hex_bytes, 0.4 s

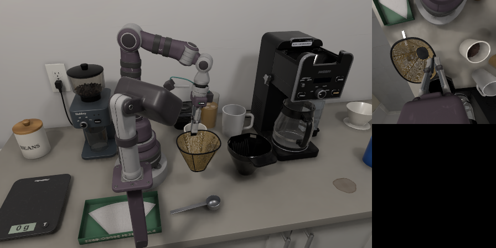R 23 406 635, -12 99 -3, -25 0 97, 3. Camera 601, 0 53 85, 100 0 0

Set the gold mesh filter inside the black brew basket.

40F8FA65F81A7F877EFFF
